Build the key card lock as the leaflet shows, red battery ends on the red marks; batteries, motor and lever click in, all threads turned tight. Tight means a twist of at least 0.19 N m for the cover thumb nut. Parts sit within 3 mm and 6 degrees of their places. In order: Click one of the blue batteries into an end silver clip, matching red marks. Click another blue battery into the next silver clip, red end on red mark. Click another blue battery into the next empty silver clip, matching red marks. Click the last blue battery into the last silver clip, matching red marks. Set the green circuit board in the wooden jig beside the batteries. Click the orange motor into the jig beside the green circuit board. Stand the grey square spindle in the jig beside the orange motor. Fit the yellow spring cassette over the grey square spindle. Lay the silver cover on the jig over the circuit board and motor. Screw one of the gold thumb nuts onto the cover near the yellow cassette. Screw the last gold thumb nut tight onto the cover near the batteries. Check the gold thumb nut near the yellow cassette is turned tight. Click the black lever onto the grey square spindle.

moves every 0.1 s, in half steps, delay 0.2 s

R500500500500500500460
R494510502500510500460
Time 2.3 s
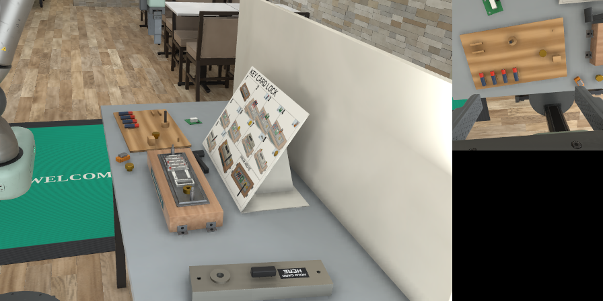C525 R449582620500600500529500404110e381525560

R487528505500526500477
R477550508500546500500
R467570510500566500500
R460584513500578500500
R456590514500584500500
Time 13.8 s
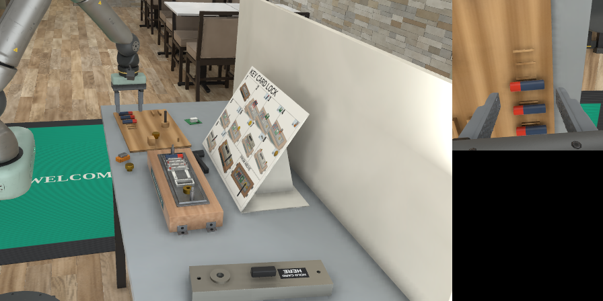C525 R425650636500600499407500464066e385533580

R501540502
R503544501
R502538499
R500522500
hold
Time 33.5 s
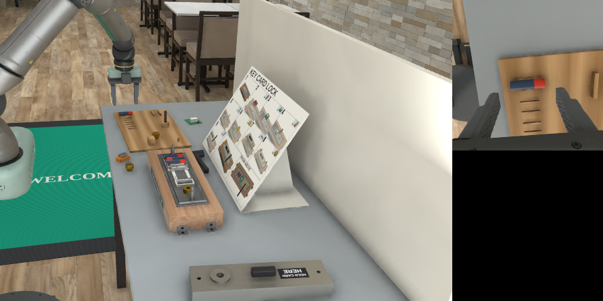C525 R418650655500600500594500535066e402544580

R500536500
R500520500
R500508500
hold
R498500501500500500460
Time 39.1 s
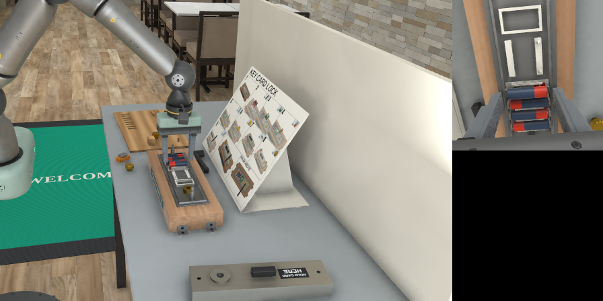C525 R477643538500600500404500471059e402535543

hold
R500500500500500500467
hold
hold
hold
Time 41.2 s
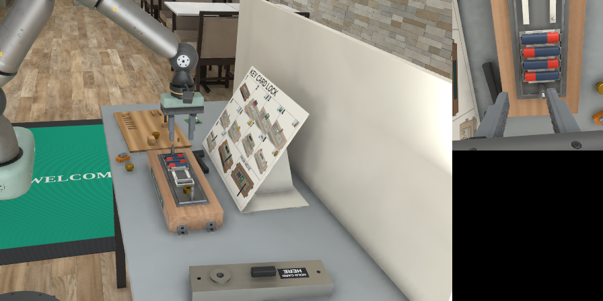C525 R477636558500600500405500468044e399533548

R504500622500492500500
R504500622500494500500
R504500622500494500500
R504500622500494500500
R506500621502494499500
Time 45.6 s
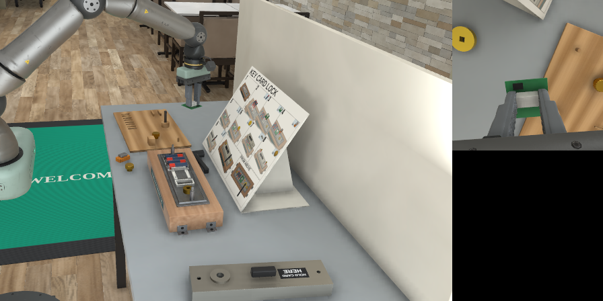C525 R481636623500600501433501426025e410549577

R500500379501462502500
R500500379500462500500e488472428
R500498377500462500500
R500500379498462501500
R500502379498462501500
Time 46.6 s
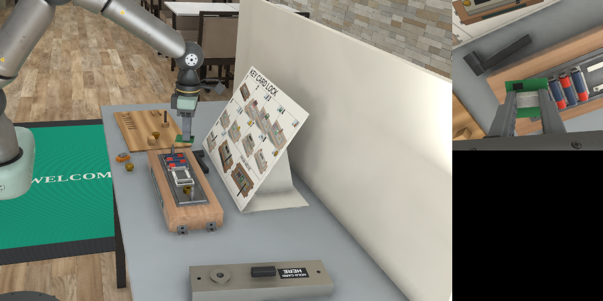C525 R481636550500600500504500400025e402535537

R501524397498468501500
R501532432498478501500
R500532470500490500500
R499520492
R499506498
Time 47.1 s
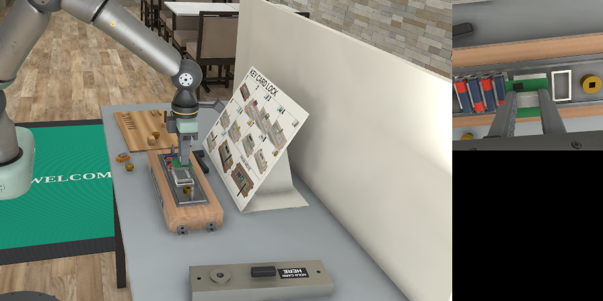C525 R481643528500600500529500404025e403538527

hold
hold
R500510500499500498500
R501520502
R501520502
R502514499e505506490
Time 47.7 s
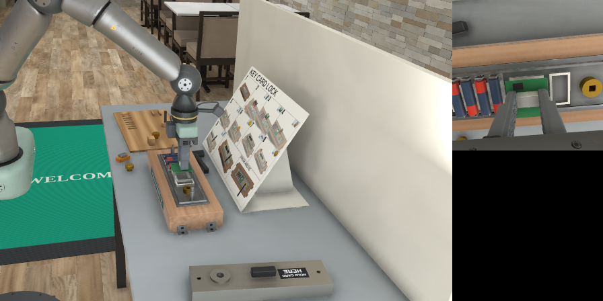C525 R481645528500600500529500404025e404539527

R502512499
R500512500
hold
hold
R500504500
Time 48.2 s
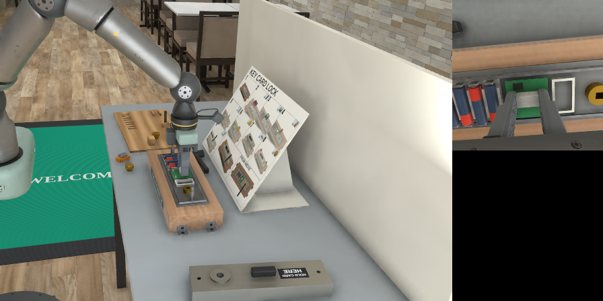C525 R481649528500600500529500404025e406540525

hold
R500500500
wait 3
R500500500500500500510
R500500500500500500508
hold
R498482501500498500500
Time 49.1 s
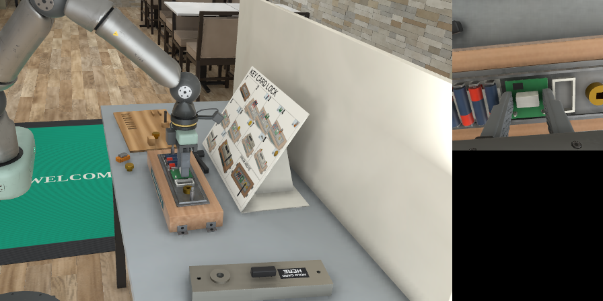C525 R481649528500600500529500404033e406540526

R495460504
R471446525499488498500
R442444551500476500507
R420458567500468500500
R409480578500464500500
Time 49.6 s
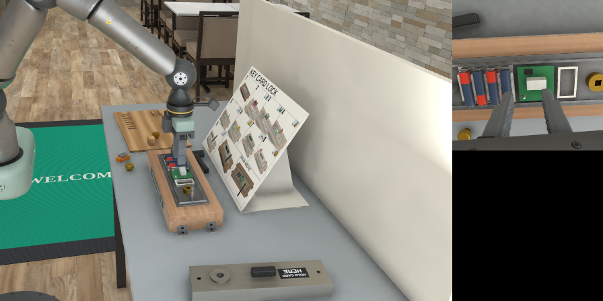C525 R474638534501600500538499408038e396532529

R404494582501462502500
R404498582499460503500
R406506581499462503500
R406514581501462502500
R417538571501466502500
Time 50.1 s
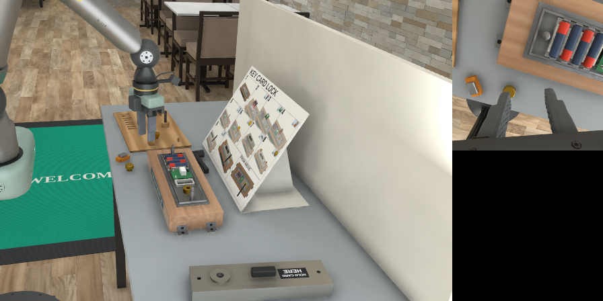C525 R451635553501600499566499425040e381524536

R433560556501474502500
R460564536501484502500
R482552515
R497530503502498499500
R500510500
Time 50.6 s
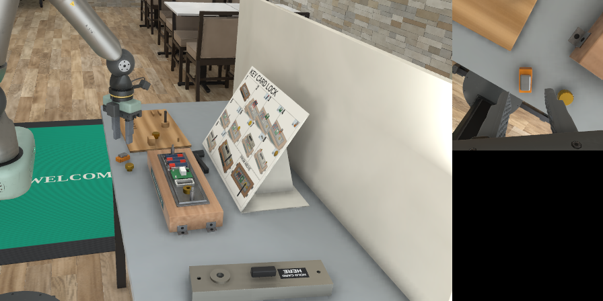C525 R433649569500600499582499443040e379523542

R500502500500500500500
hold
hold
R500514500500510500500
R499534498498520501500
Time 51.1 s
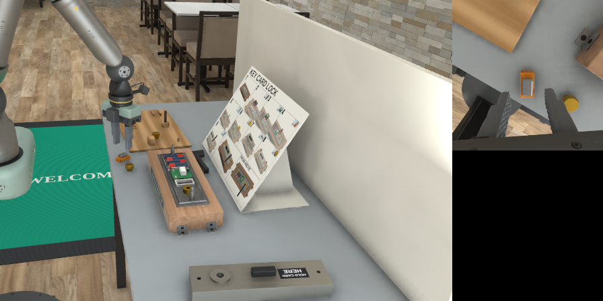C525 R433651569500600500583500444040e381523542

R499542498498518501500
R500538500500510500500
R500524500
hold
hold
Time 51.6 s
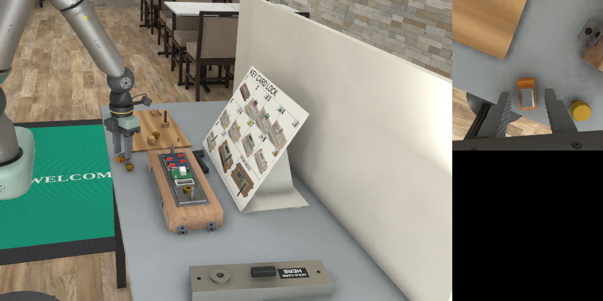C525 R433660569500600499575500434040e389527543

R500500500500500500460
hold
hold
hold
hold
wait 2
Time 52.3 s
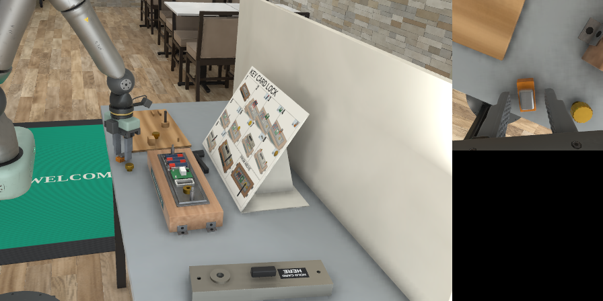C525 R433660569500600499575499434031e389527543

hold
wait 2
R500478500
R503452497
R513424484500504500500
R528410471500510500500
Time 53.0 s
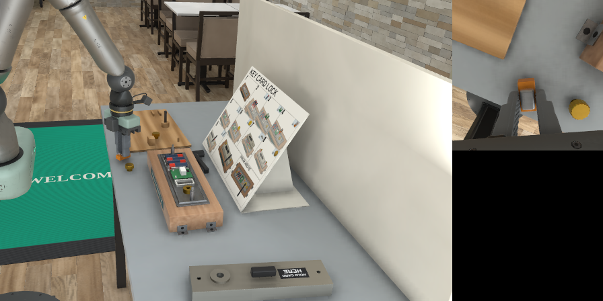C525 R433655568500600499575499434019e384525543

R550422450500516500500
R570446430501522502500e503502473
R582472417501526502500e534514464
R583490412500526500500e548520463
R586500413499526498500
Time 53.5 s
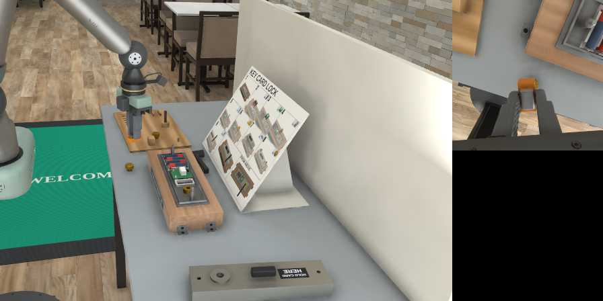C525 R446637555499600500565500424019e377522539

R586502413499528498500
R585502412499528498500
R584504414499526498500
R579510418499526498500
R571520427499524498500
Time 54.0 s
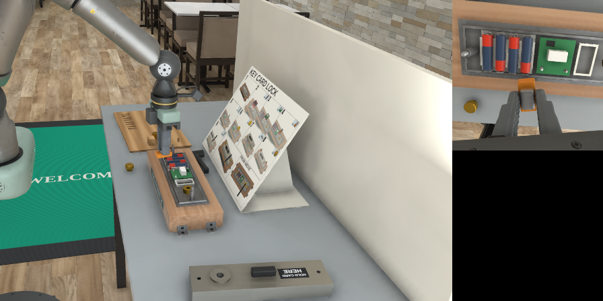C525 R470637531499600500543500410019e392530529

R548528451500514500500
R523532477500506500500
R508520493
hold
hold
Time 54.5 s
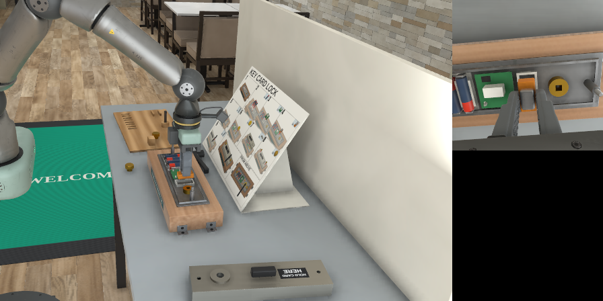C525 R483644517500600500529500404019e405540522

hold
hold
R498512501
R498524501
R498524501499502498500
R500516500
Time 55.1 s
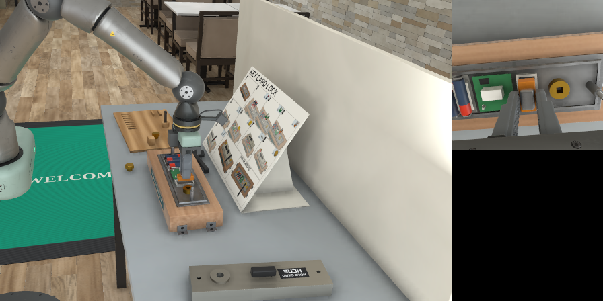C525 R483647517500600500529500404019e406541522

R503510501500500500500
hold
hold
R501506502
R501502502
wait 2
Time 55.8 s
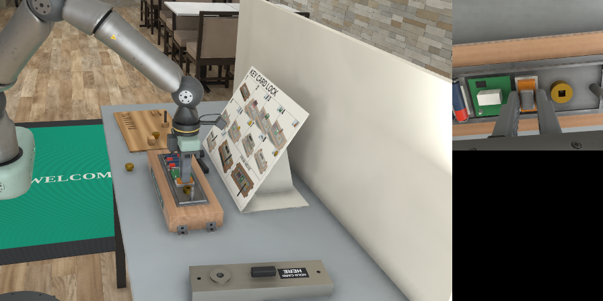C525 R483648517500600500529500404019e406541522

hold
R503506501
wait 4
R502506499
R500506500
R501506502
R501506504
hold
hold
R505506502
hold
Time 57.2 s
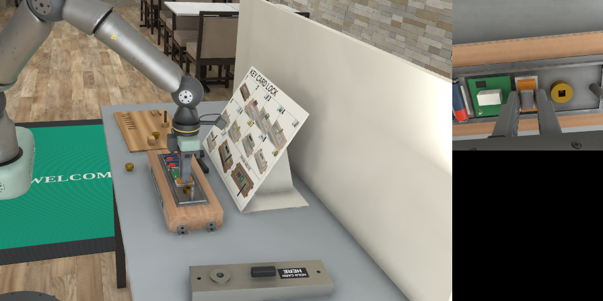C525 R483648517500600499529499404019e406541522

R504506501
hold
R506506498
R504506499
R501506497
hold
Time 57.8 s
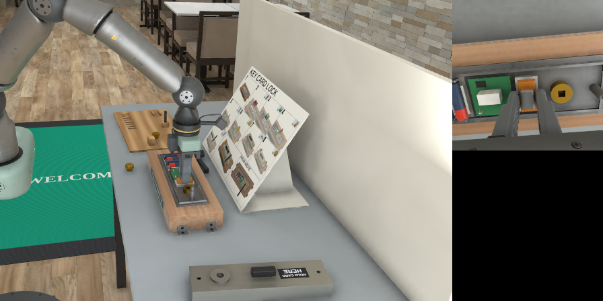C525 R483648517499600500529500404019e407542522

hold
R497506499
hold
R496506501
R497506503
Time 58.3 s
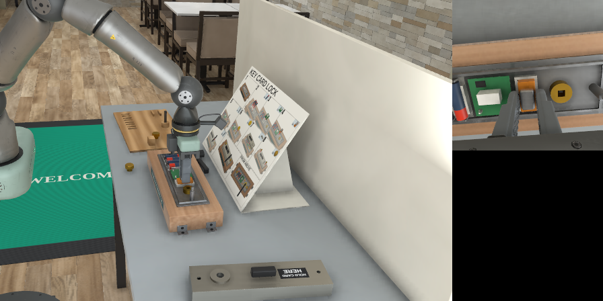C525 R483648517501600500529500404019e406541522

hold
R498506505
R498506507
R501506508
R503508508
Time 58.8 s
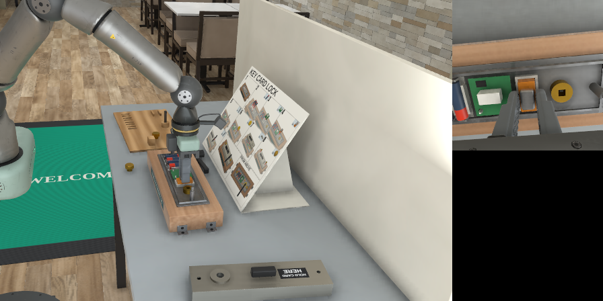C525 R483648517501600499529499404019e406541522

R503506508
R503506509
R505506509
R507506508
R509506507
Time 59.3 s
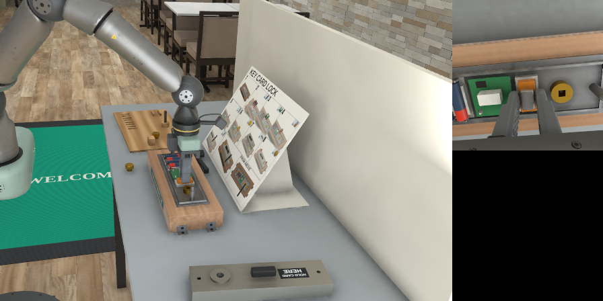C525 R483648517500600499529499404019e407541522

R508506505
R506506504501498497500
R503506501
R500506500503498497500
R497506499
